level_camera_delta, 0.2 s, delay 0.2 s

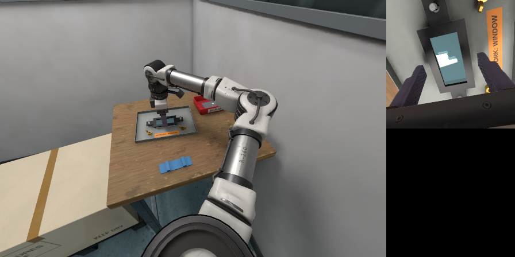R -134 451 518, 0 100 0, 20 0 -98, 76. Base. Head 4 45. Camera 486, 0 71 71, 100 0 0

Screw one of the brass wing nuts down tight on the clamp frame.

R546475478500527500460 B500500500
